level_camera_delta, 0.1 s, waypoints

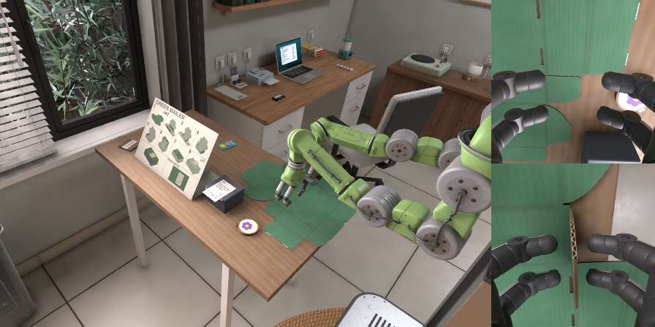R 356 922 1146, 0 100 0, 68 0 74, 25, tips 18 -21 130, 18 20 131, -18 20 131, -18 -21 131. L 220 823 891, 0 100 0, -67 0 -74, 46, tips 18 31 131, 18 -31 131, -18 -31 131, -18 31 131. Base. Camera 953, 4 60 80, 100 -7 0

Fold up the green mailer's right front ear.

R500468500500501500520t500490500i500511500m500511500r500490500 L500500500500500499500t500500500i500500500m500500500r500500500 B500500500
